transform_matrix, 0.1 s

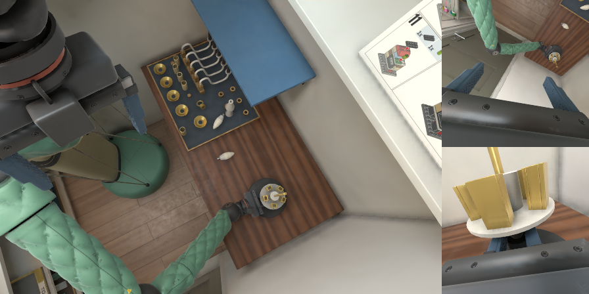R 868 -381 90, 97 24 -2, 24 -97 1, 27. L 464 -317 932, -6 -28 -96, 83 51 -20, 110. Base. Camera 601 -400 1215, 5 24 -97, 99 -11 2
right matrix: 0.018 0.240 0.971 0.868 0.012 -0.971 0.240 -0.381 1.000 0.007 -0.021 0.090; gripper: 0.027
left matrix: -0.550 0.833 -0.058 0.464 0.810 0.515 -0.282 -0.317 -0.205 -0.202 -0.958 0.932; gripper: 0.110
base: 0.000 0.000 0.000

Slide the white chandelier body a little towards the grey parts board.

right matrix: 0.002 0.206 0.979 0.869 -0.002 -0.979 0.206 -0.376 1.000 -0.003 -0.001 0.095; gripper: 0.000
left matrix: -0.550 0.833 -0.058 0.464 0.809 0.515 -0.283 -0.316 -0.206 -0.202 -0.957 0.932
